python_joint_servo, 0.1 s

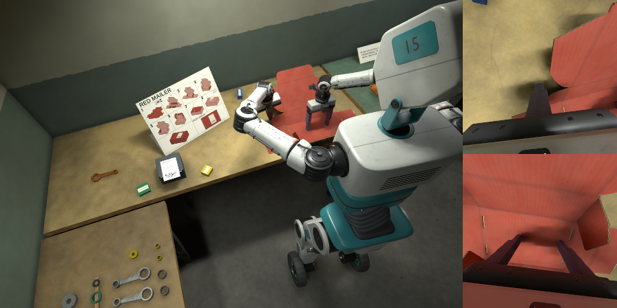R joints 92 3 -115 65 -71 72 -128, 493 -13 816, -11 -1 -99, 8 -100 0, 99. L joints 89 37 -107 72 -80 58 -144, 601 213 833, 18 -21 -96, 5 -97 22, 0. Torso joints 352. Base. Camera -380 553 1895, 60 -6 -80, -20 -98 -7
right.servo_j([1.606, 0.056, -2.013, 1.132, -1.247, 1.258, -2.233])
right.gripper.move(0.099)
left.servo_j([1.551, 0.647, -1.860, 1.253, -1.398, 1.016, -2.517])
left.gripper.move(0.000)
torso.move(0.352)
base.move(0.000, 0.000, 0.000)

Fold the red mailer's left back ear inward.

right.servo_j([1.577, 0.041, -2.035, 1.099, -1.239, 1.244, -2.257])
right.gripper.move(0.100)
left.servo_j([1.559, 0.682, -1.864, 1.367, -1.428, 1.009, -2.430])
torso.move(0.354)
